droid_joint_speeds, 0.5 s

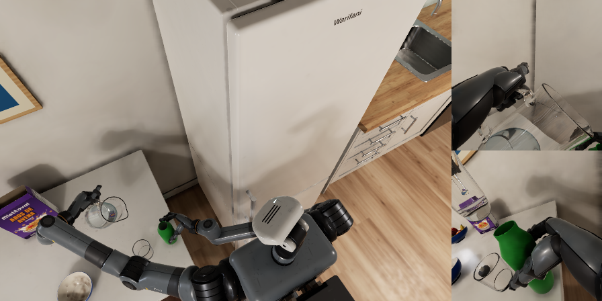R joints 22 -1 -68 66 -50 -21 149, 462 292 863, 6 89 -46, 100 -6 0, 93, tips 17 -8 123, 29 101 125, 6 102 125, -18 102 121. L joints 40 47 28 52 89 -101 -30, 603 460 1102, -4 -72 -69, -85 39 -36, 0, tips 57 -99 78, 25 -44 71, 6 -47 59, -14 -47 61. Torso joints 720. Camera -70 216 2217, 49 -23 -84, -47 -88 -4

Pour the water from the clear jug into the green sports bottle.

[0.00, 0.00, 0.00, 0.00, 0.00, 0.00, 0.00, 0.03, 0.000, 0.000, 0.000, 0.000, 0.000, 0.000, 0.000, 0.000, 0.000, 0.000, 0.000, 0.000, -0.15, -0.17, -0.07, 0.36, -0.01, -0.01, -0.10, 1.00, 0.015, 0.007, 0.002, 0.000, 0.002, -0.002, 0.000, 0.000, 0.000, 0.000, 0.001, -0.002, 0.000]
